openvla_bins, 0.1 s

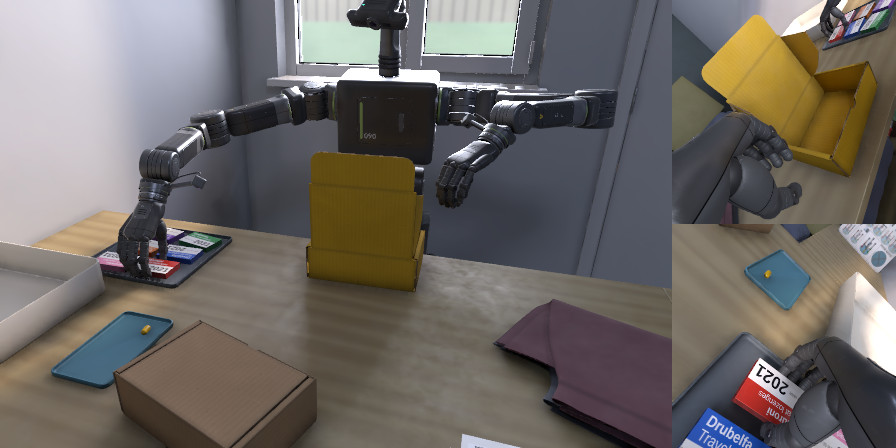R -400 90 1050, 0 92 40, -21 39 -90, 54, tips 15 11 124, 21 79 125, 4 80 125, -13 77 121, -27 78 109. L 252 -52 1043, -19 94 28, 82 0 57, 26, tips 15 -27 124, 21 -67 125, 4 -68 125, -12 -68 122, -28 -70 109. Base. Camera 1321, 0 -92 -40

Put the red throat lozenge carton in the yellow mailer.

128 125 127 128 128 128 96 128 129 128 128 128 128 128 128 128 129 129 128 128 128 128 128 128 128 128 128 128 70 128 128 128 128 128 128 128 128 128 128 128 128 128 128 128 128 128 128
